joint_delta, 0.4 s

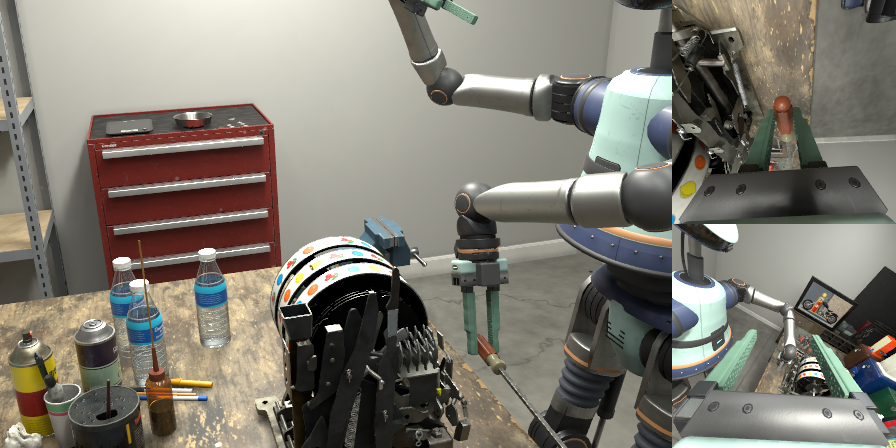R joints 87 49 -26 83 -36 95 -50, 359 -188 1451, -15 96 -25, 91 23 35, 80. L joints 90 27 -105 94 -103 93 -23, 463 182 965, 7 35 -93, -100 4 -6, 25. Torso joints 430. Camera 941 1044 1540, -25 -90 -35, -96 28 -2

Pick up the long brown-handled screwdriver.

R469499494562478422523468 L528551535554507493559475
